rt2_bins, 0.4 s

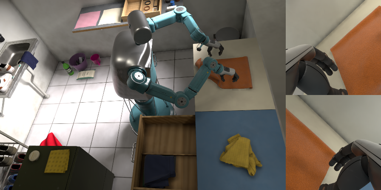R 662 -134 899, 7 0 -100, 100 -4 7, 43, tips 15 18 124, 21 76 125, 4 76 125. L 600 100 905, 7 0 -100, -100 -3 -7, 44, tips 15 -17 124, 21 -76 125, 4 -77 125. Base. Camera 462 -1066 2121, -24 56 -79, 97 8 -24

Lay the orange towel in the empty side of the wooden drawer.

0 139 128 122 128 132 127 140 128 128 128 128 128 128 128 128 128 164 128 124 127 134 119 138 128 128 128 128 128 128 128 128 128 128 128 128
